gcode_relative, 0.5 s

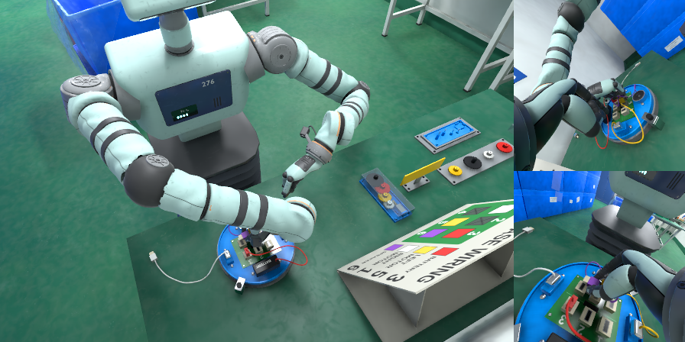R 408 -9 55, 0 -40 -92, -100 -1 0, 5, tips 13 25 105, 13 48 106, 6 38 53. L 391 114 124, 13 -39 -91, -32 85 -41, 0, tips 18 -37 68, 15 -39 104, 5 -37 63. Base. Camera 774 -98 771, -59 22 -78, 42 91 -6

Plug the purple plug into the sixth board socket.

T1 G91 G1 X-6.4 Y-0.3 Z3.6 A0.0 B0.0 C0.0 S0.0
